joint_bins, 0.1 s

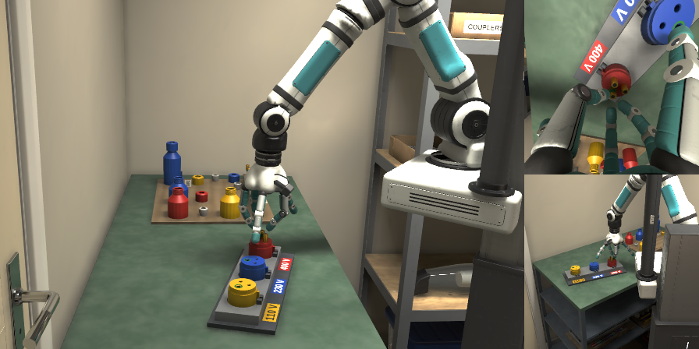R joints -44 26 118 -4 35 40, 407 319 102, 5 -1 -100, 99 12 5, 20, tips 0 -18 146, 106 -34 135, 11 15 147, -11 15 146, -105 -34 136. Torso joints 728. Base. Camera -265 1391 581, 51 -81 -27, -84 -55 4

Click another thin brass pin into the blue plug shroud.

138 123 129 129 131 114 33 128 128 128 130 127 127 128 128 128 128 128 128 128 128 128 128 128 128 128
